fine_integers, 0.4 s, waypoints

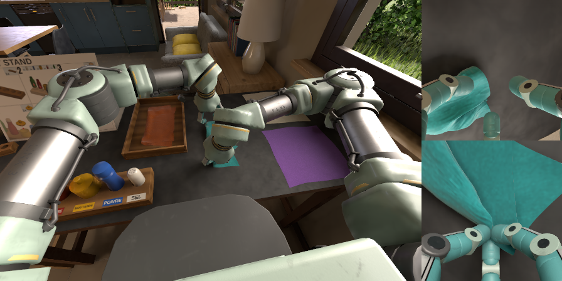R 411 -78 29, 31 10 -95, -95 0 -31, 2, tips 0 -10 147, 8 3 146, -8 4 146. L 613 -92 64, 37 -8 -93, 89 33 32, 40, tips 0 28 147, 24 -15 147, -24 -14 147. Base. Head -10 48. Camera 104 -15 478, 65 -12 -75, -17 -98 0
41099,-7763,2866,-20205,19957,-2235,214,0,-1008,14678,779,279,14576,-811,357,14614,61325,-9250,6394,16192,22545,2110,4039,0,2822,14708,2438,-1489,14730,-2404,-1396,14683,0,0,0,-1745,8388

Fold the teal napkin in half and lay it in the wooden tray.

41103,-7770,2875,-20205,19956,-2236,0,0,-936,14646,418,248,14420,-421,205,14435,61584,-9497,5905,17148,22038,2627,6555,0,4122,14709,3509,-2024,14635,-3504,-2096,14683,3,6,1,-1761,8389
